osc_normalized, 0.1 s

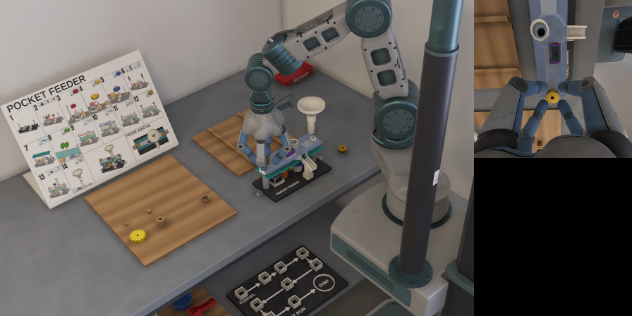R 437 142 109, 0 0 -100, -67 74 0, 33, tips 0 -26 158, 26 0 157, 0 26 157, -26 0 157. Base. Camera -590 934 1148, 65 -44 -62, -61 -79 -8

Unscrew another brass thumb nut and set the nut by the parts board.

[0.000, -0.002, 0.001, 0.000, -0.002, -0.333, 0.59, 0.000, 0.000, 0.000, 0.000, 0.000, 0.000, 0.000, 0.000, 0.000, 0.000, 0.000, 0.000, 0.000, 0.000, 0.000]
